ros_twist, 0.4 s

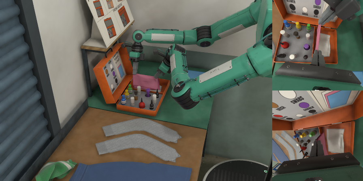R 752 -132 138, 1 34 -94, -3 -94 -34, 2. L 619 -120 143, 54 -12 -83, -9 -99 8, 2. Base. Camera 251 1264 999, 28 -78 -55, -95 -32 -3

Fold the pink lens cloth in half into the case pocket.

right_twist: {linear: {x: -0.002, y: 0.002, z: -0.046}, angular: {x: -0.02, y: 0.01, z: -0.10}}
right_gripper: {position: 0.000}
left_twist: {linear: {x: 0.002, y: 0.014, z: -0.046}, angular: {x: 0.10, y: 0.01, z: -0.04}}
left_gripper: {position: 0.000}
cmd_vel: {linear: {x: 0.000, y: 0.000}, angular: {z: 0.000}}
